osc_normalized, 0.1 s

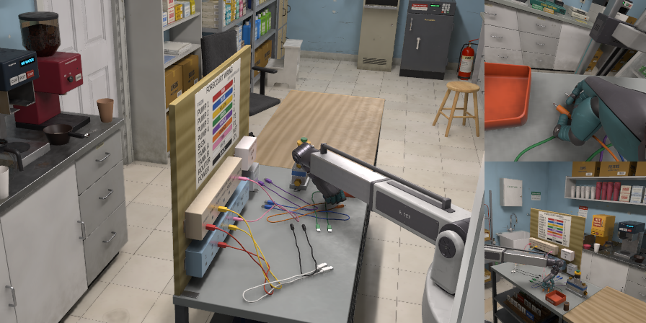R 462 -616 9, -13 -33 -94, -85 52 -7, 7, tips 17 29 103, 18 66 105, 7 36 86, -8 32 78, -18 32 70. Base. Camera 293 1396 1028, 24 -89 -40, -96 -27 2

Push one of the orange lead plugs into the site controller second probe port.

[0.001, -0.001, -0.014, 0.000, 0.000, 0.000, 0.82, 0.000, 0.000, 0.000, 0.000, 0.000, 0.000, 0.000, 0.000, 0.000, 0.000, 0.000, 0.000, 0.000, 0.000, 0.000, 0.000, 0.000, 0.000]
